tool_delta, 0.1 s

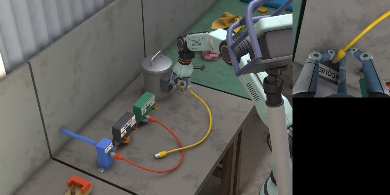R 98 1270 1784, -12 99 8, -41 2 -91, 18, tips 0 -18 146, 16 10 146, -9 11 145. Base. Camera 1347, -3 60 80, 100 5 0

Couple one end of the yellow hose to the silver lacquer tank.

R499501499501498499505t500530481i465478472m530478472 B500500500
